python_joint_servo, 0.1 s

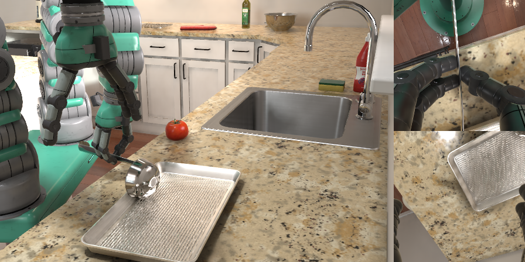R joints 32 1 5 22 -10 31 -85, 368 -473 1147, 0 0 -100, 61 79 0, 126, tips 0 -75 146, 12 74 147, -12 74 147. L joints -56 7 3 24 -2 25 -74, 303 -162 956, -17 14 -97, 64 77 0, 0, tips 0 7 144, 12 -9 146, -12 -5 145. Camera 573 -1098 1360, -7 94 -34, 100 7 -2
right.servo_j([0.565, 0.009, 0.087, 0.377, -0.171, 0.535, -1.484])
right.gripper.move(0.126)
right.move_thumb(0.000, -0.075, 0.146)
right.move_index(0.012, 0.074, 0.147)
right.move_middle(-0.012, 0.074, 0.147)
left.servo_j([-0.985, 0.129, 0.052, 0.414, -0.039, 0.439, -1.291])
left.gripper.move(0.000)
left.move_thumb(0.000, 0.007, 0.144)
left.move_index(0.012, -0.009, 0.146)
left.move_middle(-0.012, -0.005, 0.145)

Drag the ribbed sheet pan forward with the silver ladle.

left.servo_j([-0.994, 0.121, 0.051, 0.424, -0.032, 0.437, -1.284])
left.move_thumb(0.000, -0.017, 0.129)
left.move_index(0.012, 0.017, 0.131)
left.move_middle(-0.012, 0.015, 0.133)
